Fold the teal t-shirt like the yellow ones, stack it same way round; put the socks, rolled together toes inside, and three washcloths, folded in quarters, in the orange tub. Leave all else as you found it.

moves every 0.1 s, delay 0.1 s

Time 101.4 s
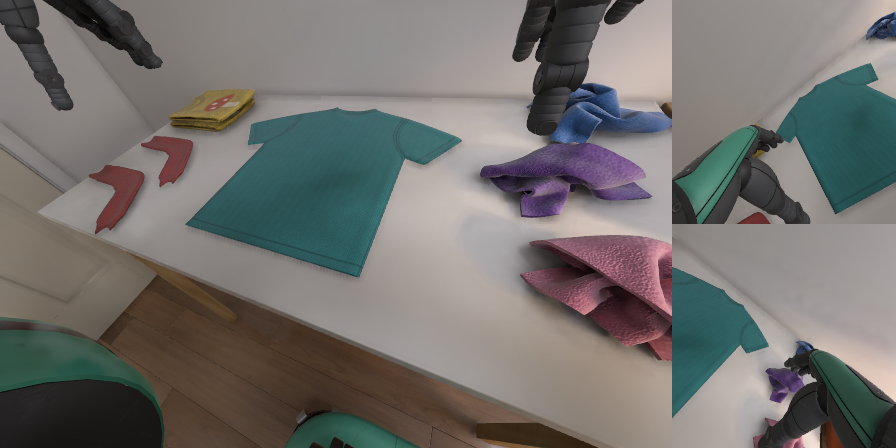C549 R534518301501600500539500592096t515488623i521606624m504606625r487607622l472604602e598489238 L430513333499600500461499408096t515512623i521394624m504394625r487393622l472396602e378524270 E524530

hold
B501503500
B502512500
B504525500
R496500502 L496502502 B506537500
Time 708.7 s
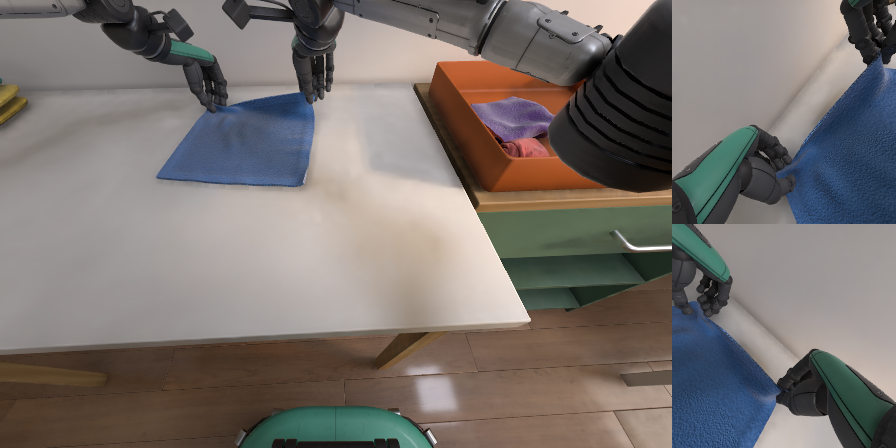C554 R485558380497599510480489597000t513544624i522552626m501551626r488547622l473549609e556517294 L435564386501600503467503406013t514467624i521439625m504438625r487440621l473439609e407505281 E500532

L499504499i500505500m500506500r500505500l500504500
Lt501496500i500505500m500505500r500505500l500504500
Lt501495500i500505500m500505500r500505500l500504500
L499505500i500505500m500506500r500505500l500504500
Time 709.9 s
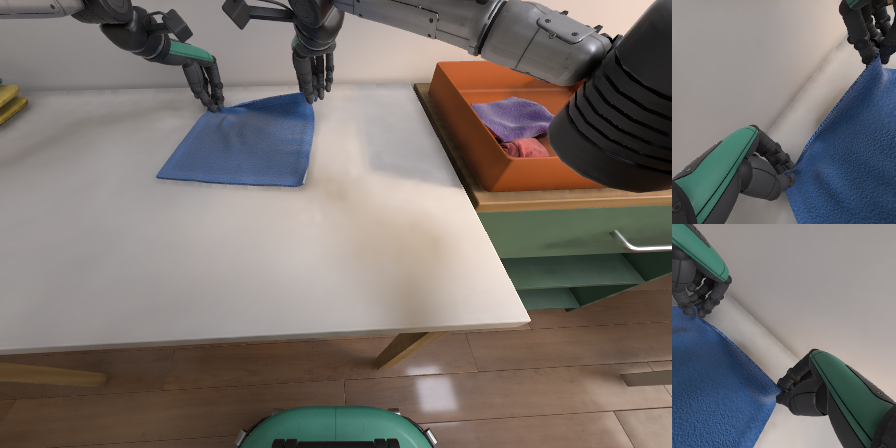C554 R485558380497599510480489597000t513544624i522552626m501551626r488547622l473549609e556517294 L434564386501600504467504406001t515464625i522448626m504447626r487453622l472451609e407505281 E500532

Lt505464481i498521490
L499504500
R500498498e502495499 L500500498500500499500i497521490m500512494
R500497496499499499500 L499494495
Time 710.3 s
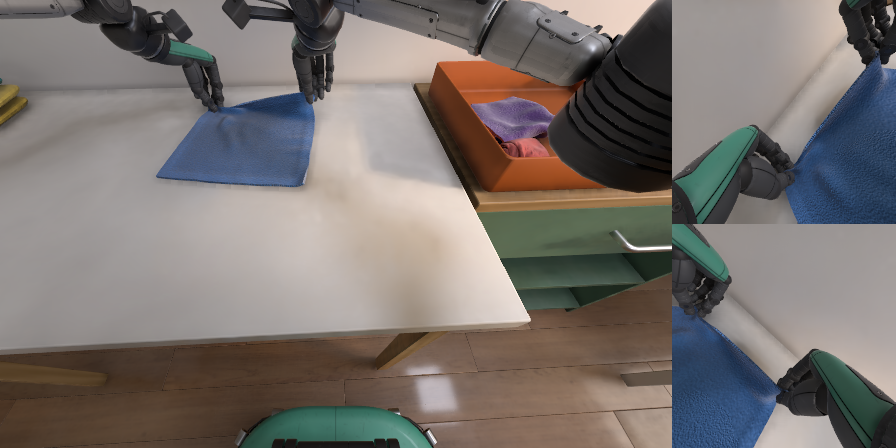C554 R485558380497599510480489597000t513544624i522552626m501551626r488547622l473549609e556517294 L434564386501600504467504406000t515462624i521447626m505448626r487453622l472451609e407505281 E500532

R500494494 L498488492501500499500
R499493491499499500500 L499484490502501499500
R500492489499498500500 L499482489
R499492488 L500483488501501499500
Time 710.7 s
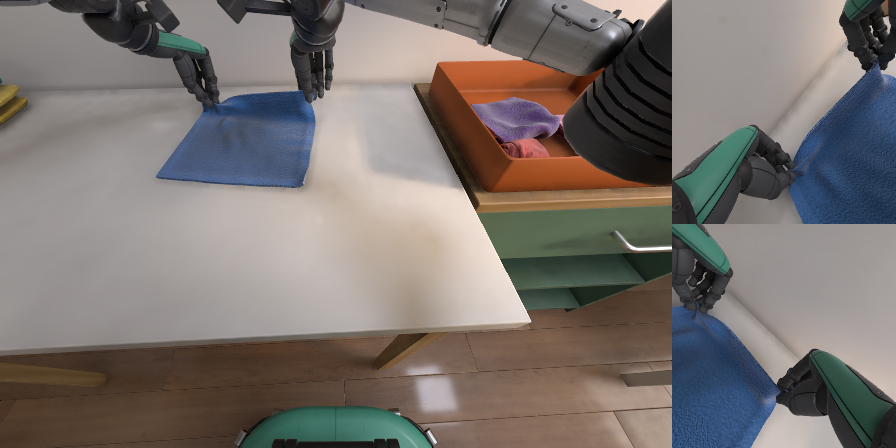C554 R485556377498600509478491597000t513544624i522552626m501551626r488547622l473549609e557515294 L434559382502600506466506406000t515462624i522447626m504448626r487453622l472451609e404503277 E500532

R499490486501498500500 L499483486503501499500
R500487484503497501500 L498483484505501498500
R500484481505497501500 L498482481506502497500
R500483480507497502500 L499482479506502497500
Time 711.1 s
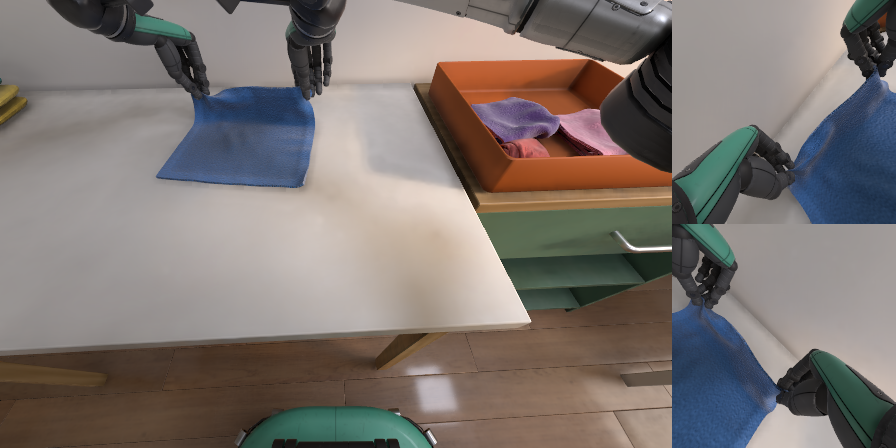C554 R485551370497599512475487596000t513544624i522552626m501551626r488547622l473549609e563513293 L433552376505599511465512407000t515462624i522447626m504448626r487453622l472451609e398499270 E500532

R499486478507497502500e520491495 L498486478506502497500
R499489478506497502500e519491494 L498489478506502497500
R499494478506496502500 L498494478507502497500t504465482
R500497478507496502500 L498498478507502497500
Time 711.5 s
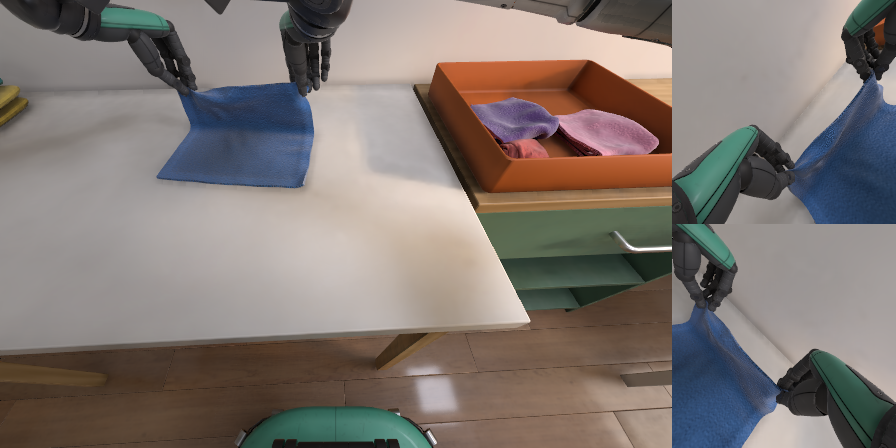C554 R485546363494598521472478593000t513544624i522552626m501551626r488547622l473549609e571509291 L433547369509598519463521409000t515462624i522447626m504449626r487453622l472451609e389498259 E500532

R500501479507496502500 L498501478506502497500
R500503479507497503500 L498502478506502497500
R500504480506497503500 L499503479506502497500
R499505481506497502500 L499505480506502497500
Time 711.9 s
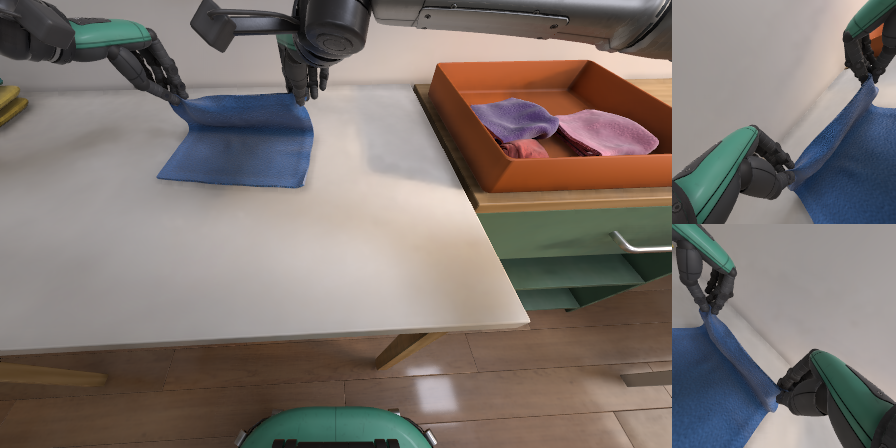C554 R484546354489594531468467589000t513544624i522552626m502551626r488547622l473549609e579510289 L432546360514595529462532413000t515462624i522447626m504449626r487453622l472451609e381502248 E500532

R499506482506497501500 L499506482505501498500
R500507484505498502500e509503497 L499506484505501498500
R500505490 L499504489503501498500
R500502496501499500500
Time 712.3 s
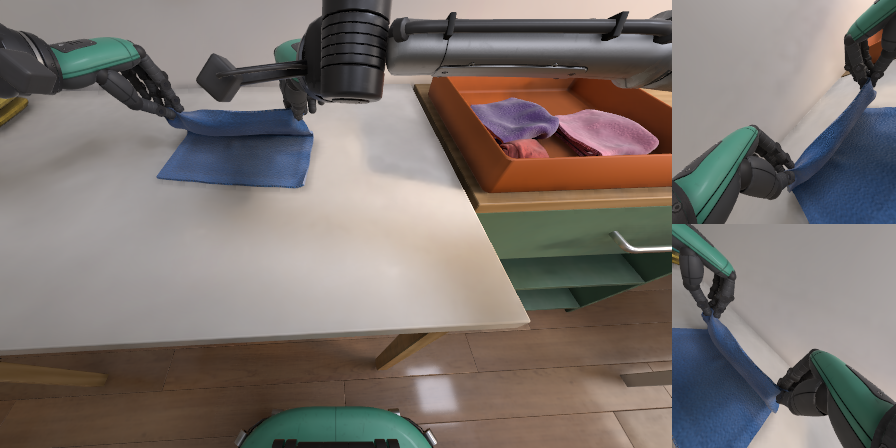C554 R484548346484591539466458584000t513544624i522552626m502551626r488547622l473549609e584512287 L431549352518591538462542418000t516462624i522447626m504449626r487453622l472451609e376511239 E500532

hold
hold
hold
hold
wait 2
